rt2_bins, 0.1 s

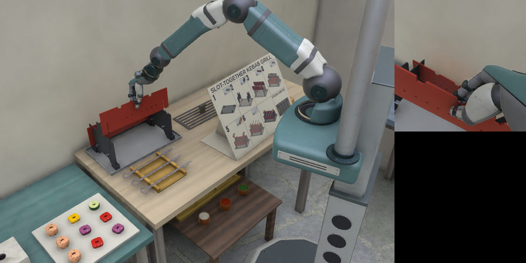R 724 82 205, -2 32 -95, 92 -36 -14, 0, tips 14 39 124, 24 50 124, 5 52 124. Base. Camera -146 1130 1042, 40 -70 -59, -88 -48 -2

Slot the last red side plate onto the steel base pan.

0 128 130 124 128 128 128 255 128 128 128 128 128 128 128 128 128 128 128 128
